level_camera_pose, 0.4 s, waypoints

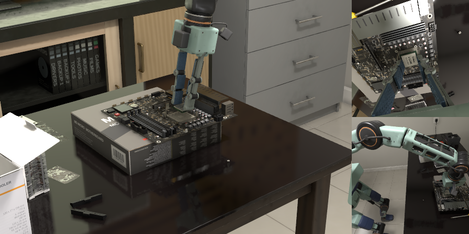R 8 546 1302, -18 98 -11, 62 3 -79, 33. Camera 1416, -1 42 91, 100 2 0
R502637575482598489562503421033

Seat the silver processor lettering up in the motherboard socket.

R501640575481598490561504421029
